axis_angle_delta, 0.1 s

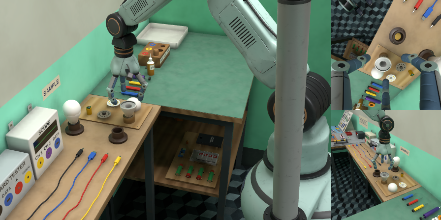R 541 -25 126, 0 1 -100, 94 34 0, 80, tips 0 -48 146, 41 24 147, -41 24 147. Camera -241 869 828, 48 -69 -54, -82 -57 0

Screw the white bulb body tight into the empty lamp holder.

position: 0.7 -1.1 0.0; rotation: -0.86 0.51 0.01 0.5; gripper: 8.0; thumb: 0.0 0.0 0.0; index: 0.1 0.1 0.0; middle: -0.1 0.1 0.0
